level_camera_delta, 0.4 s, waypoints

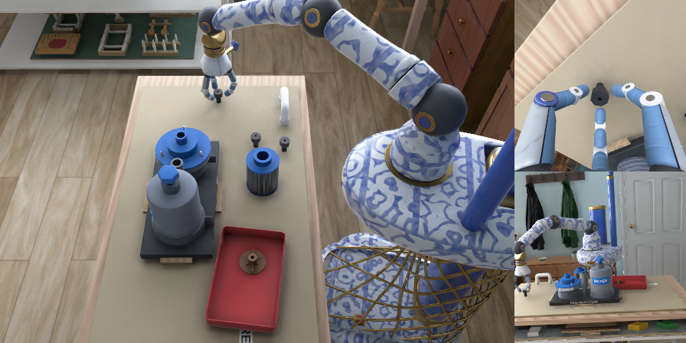R -121 1016 1120, 0 100 0, 38 0 -93, 39, tips 0 -28 146, 24 14 147, -24 14 146. Base. Camera 1874, 0 78 62, 100 0 0

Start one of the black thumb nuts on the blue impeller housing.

R500501501500501500495t500503500i497498500m503499500
